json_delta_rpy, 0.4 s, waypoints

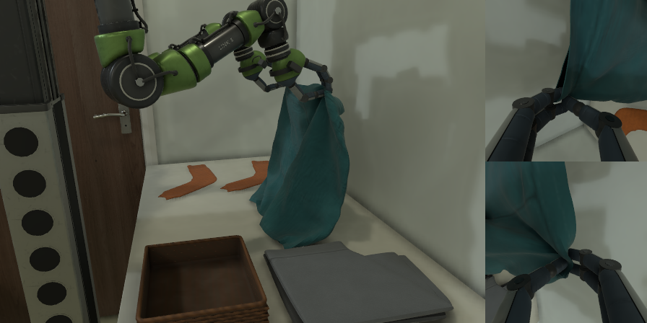R 577 -140 377, 85 0 -53, 53 0 85, 0, tips 0 -7 141, 12 9 146, -12 8 145. L 578 120 377, 85 0 -52, -52 0 -85, 0, tips 0 2 140, 12 -6 145, -12 -2 143. Base. Camera 104 -965 469, 28 92 -28, 95 -30 -3

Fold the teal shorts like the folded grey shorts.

{"right": {"position": {"x": 11.0, "y": 1.7, "z": 40.0}, "rotation": {"roll": 0.1, "pitch": -4.9, "yaw": 0.0}, "thumb": {"thumb_x": 0.0, "thumb_y": 14.8, "thumb_z": -7.6}, "index": {"index_x": 0.0, "index_y": -14.7, "index_z": -7.2}, "middle": {"middle_x": 0.0, "middle_y": -12.9, "middle_z": -6.2}}, "left": {"position": {"x": 11.0, "y": 1.7, "z": 35.0}, "rotation": {"roll": -0.1, "pitch": -4.7, "yaw": 0.0}, "thumb": {"thumb_x": 0.0, "thumb_y": -13.0, "thumb_z": -7.3}, "index": {"index_x": 0.0, "index_y": 13.9, "index_z": -6.8}, "middle": {"middle_x": 0.0, "middle_y": 9.9, "middle_z": -5.5}}, "base": {"forward": -0.6, "left": 0.3, "turn_left": 0.0}}
